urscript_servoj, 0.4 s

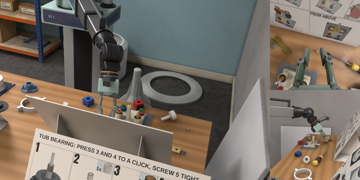R joints -38 82 117 128 -15 -51 -153, 725 463 89, 54 16 -83, 28 -96 0, 30. Torso joints 663. Base. Camera 1582 765 752, -83 -20 -51, -28 96 8
servoj([-0.6568, 1.4346, 0.117, 0.128, -0.2607, -0.8865, -2.6636])
rq_move(176)
set_torso([0.663])
set_base([0.000, 0.000, 0.0000])

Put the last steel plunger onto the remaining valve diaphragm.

servoj([-0.6459, 1.4259, 0.118, 0.130, -0.2692, -0.8761, -2.6582])
set_base([0.000, 0.000, -0.0001])
